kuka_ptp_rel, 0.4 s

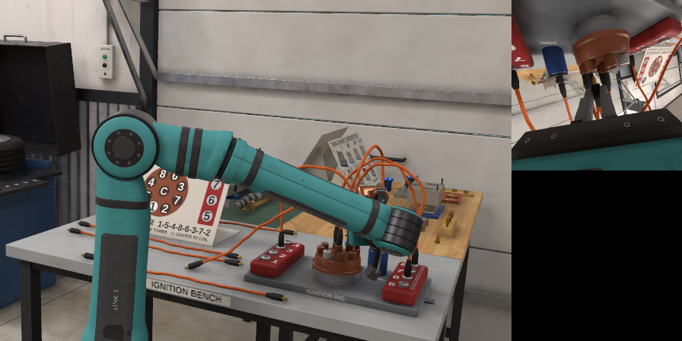R joints 58 -3 114 69 90 -113, 508 -326 143, 73 60 -34, -63 77 0, 14. Base. Camera -794 -722 539, 87 45 -18, 46 -88 5

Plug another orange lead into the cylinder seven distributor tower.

PTP_REL {A1 -0.03, A2 0.05, A3 0.04, A4 0.02, A5 -0.05, A6 -0.07}
GRIP(0.0)
